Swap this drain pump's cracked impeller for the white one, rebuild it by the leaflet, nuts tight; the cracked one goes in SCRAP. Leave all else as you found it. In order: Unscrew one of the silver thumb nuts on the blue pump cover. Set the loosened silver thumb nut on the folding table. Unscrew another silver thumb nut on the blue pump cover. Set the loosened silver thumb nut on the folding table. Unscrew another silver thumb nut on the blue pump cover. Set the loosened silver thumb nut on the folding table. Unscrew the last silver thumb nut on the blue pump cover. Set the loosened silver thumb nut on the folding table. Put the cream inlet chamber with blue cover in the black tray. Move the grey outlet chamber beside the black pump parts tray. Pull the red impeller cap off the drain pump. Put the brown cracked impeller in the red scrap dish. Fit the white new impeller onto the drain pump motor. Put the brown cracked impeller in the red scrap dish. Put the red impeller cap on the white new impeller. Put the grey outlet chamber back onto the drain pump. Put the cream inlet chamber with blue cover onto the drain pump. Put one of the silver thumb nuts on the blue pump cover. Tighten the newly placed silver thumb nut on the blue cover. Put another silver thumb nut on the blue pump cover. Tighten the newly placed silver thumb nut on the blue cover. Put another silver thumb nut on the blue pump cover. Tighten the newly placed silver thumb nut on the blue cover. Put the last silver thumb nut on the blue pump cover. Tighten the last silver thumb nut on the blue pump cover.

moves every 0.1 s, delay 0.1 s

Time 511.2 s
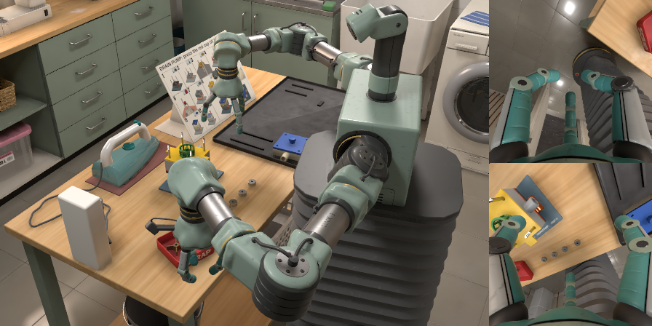C535 R493712623499600499599501485138t500423646i567539647m433539647e552662662 L479705453500600500452500587037t500527646i523487646m477487646e519655396

R573526537500575499500
R573538536500575499500
R573548536500575499500
R572553536500574500500
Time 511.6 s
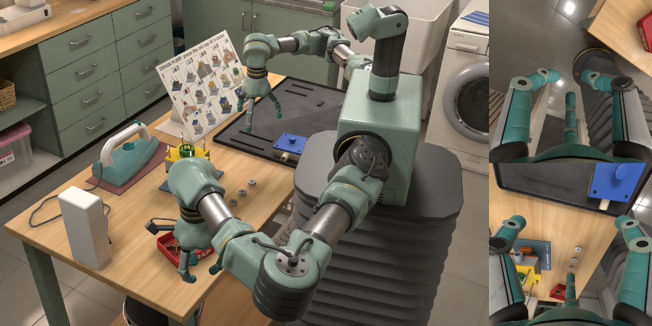C535 R515718635499600500558500419138t500423646i567539647m433539647e576669670 L479705453500600500452500587037t500527646i523487646m477487646e519655396

R568552533500569500500
R561547529500562500500
R547537522500548500500
R534526516500535500500
